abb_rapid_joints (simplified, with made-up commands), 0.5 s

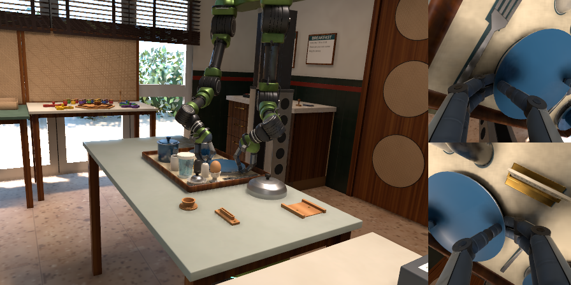R joints -41 24 53 57 -74 85, 405 222 26, -13 22 -97, 49 -83 -26, 1, tips 0 -5 143, 12 14 147, -12 13 147. L joints 56 -10 95 51 -108 70, 318 370 26, 13 -22 -97, 49 -83 26, 1, tips 0 4 143, 12 -14 147, -12 -14 147. Torso joints 745. Base. Camera 1122 1476 448, -50 -84 -23, -86 50 5
T_ROB_R: MoveAbsJ [-40.8,24.0,52.6,56.9,-74.1,84.6], v10, fine, tool0;
T_ROB_R: g_MoveTo 0.9;
T_ROB_R: Set_thumb [0.0,-4.5,143.2];
T_ROB_R: Set_index [11.5,13.6,146.6];
T_ROB_R: Set_middle [-11.5,13.3,146.9];
T_ROB_L: MoveAbsJ [56.2,-10.1,95.1,50.8,-107.8,70.2], v10, fine, tool0;
T_ROB_L: g_MoveTo 1.0;
T_ROB_L: Set_thumb [0.0,4.1,143.0];
T_ROB_L: Set_index [11.5,-14.0,146.5];
T_ROB_L: Set_middle [-11.5,-13.9,146.7];
Set_torso [745.4];
Set_base [0.0,0.0,0.0];

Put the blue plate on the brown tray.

T_ROB_R: MoveAbsJ [-40.5,23.5,54.0,56.5,-74.7,85.4], v20, fine, tool0;
T_ROB_R: g_MoveTo 29.8;
T_ROB_R: Set_thumb [0.0,-23.0,145.2];
T_ROB_R: Set_index [11.5,24.1,146.7];
T_ROB_R: Set_middle [-11.5,24.0,147.0];
T_ROB_L: MoveAbsJ [56.3,-10.2,95.9,50.9,-108.3,70.7], v10, fine, tool0;
T_ROB_L: g_MoveTo 30.6;
T_ROB_L: Set_thumb [0.0,22.3,145.0];
T_ROB_L: Set_index [11.5,-26.7,146.7];
T_ROB_L: Set_middle [-11.5,-26.6,146.9];
